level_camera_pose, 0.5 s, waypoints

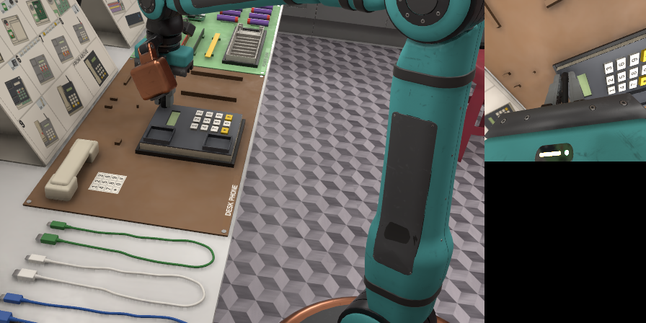R -118 592 1068, 0 100 0, 96 0 -28, 15. Camera 635, 5 57 82, 100 -8 0
R471648517500600500596500472015

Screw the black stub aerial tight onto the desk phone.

R470648517500600500587500451011
